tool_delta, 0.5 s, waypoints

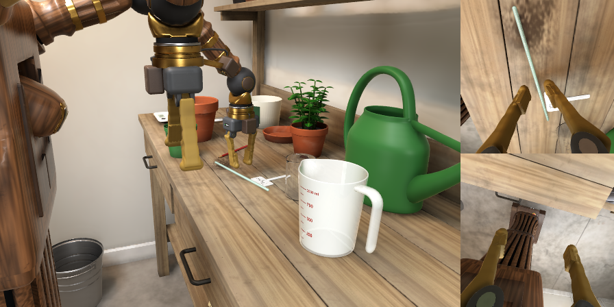R -72 171 529, 0 100 0, 33 0 -94, 100. L 27 342 953, 0 100 0, 83 0 56, 26. Camera 388, 0 32 95, 100 1 0

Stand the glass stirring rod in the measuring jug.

R500500500500500500500 L547499504500500500500
